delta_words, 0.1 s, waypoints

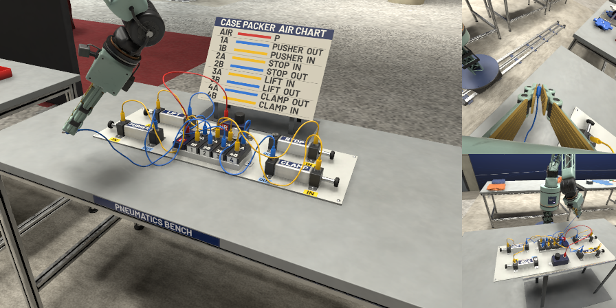R -407 434 906, -61 79 1, -11 -9 99, 12. Camera 567, 1 49 87, 100 -3 0

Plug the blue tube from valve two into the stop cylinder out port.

R right 70 up 24 near 12 tipaway 4 ccw 6 tipright 8 close 12
